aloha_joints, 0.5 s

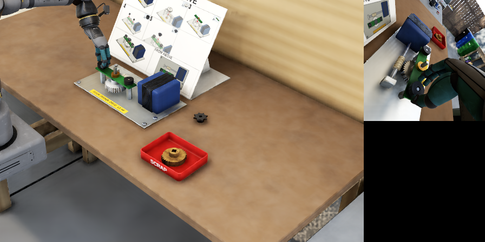R joints -61 63 -71 77 23 85 101, 500 76 86, 1 1 -100, -24 -97 -1, 29, tips 12 18 105, 20 59 106, 5 59 105. Torso joints 536. Base. Camera -466 -1299 1058, 56 58 -58, 73 -68 2
[-1.067, 1.100, -1.230, 1.342, 0.395, 1.476, 1.762, 0.36, 0.012, 0.018, 0.105, 0.020, 0.059, 0.106, 0.005, 0.059, 0.105, 0.536, 0.000, 0.000, 0.000]

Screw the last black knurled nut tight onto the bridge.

[-1.319, 0.559, -1.168, 2.004, 0.103, 0.434, 0.770, 0.43, 0.013, 0.016, 0.105, 0.020, 0.063, 0.106, 0.005, 0.062, 0.106, 0.536, 0.000, 0.000, 0.000]
